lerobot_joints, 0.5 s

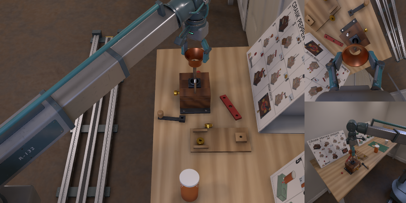R joints 48 102 187 187 0 -102 -15, 596 -607 212, 0 0 -100, 54 84 0, 70. Torso joints 597. Camera -441 -549 1096, 68 7 -73, 3 -100 -7
{"j1.pos": 48.0, "j2.pos": 102.0, "j3.pos": 187.1, "j4.pos": 187.1, "j5.pos": 0.1, "j6.pos": -101.9, "j7.pos": -15.4, "grip.pos": 73, "t1.pos": 596.6}

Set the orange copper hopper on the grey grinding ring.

{"j1.pos": 48.0, "j2.pos": 96.8, "j3.pos": 180.1, "j4.pos": 180.1, "j5.pos": 0.1, "j6.pos": -96.7, "j7.pos": -17.4, "grip.pos": 61, "t1.pos": 596.7}
